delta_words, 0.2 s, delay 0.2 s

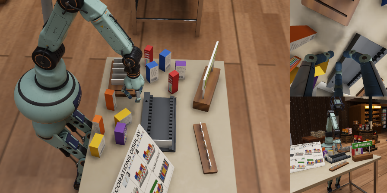R -77 1297 1130, 0 100 -2, 99 -1 -14, 28, tips 0 -22 147, 20 11 147, -19 11 146. Base. Camera 1389, -2 75 66, 100 2 0

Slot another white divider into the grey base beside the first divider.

R left 35 down 2 away 72 tipaway 1 ccw 46 tipleft 1i500500500m500500500
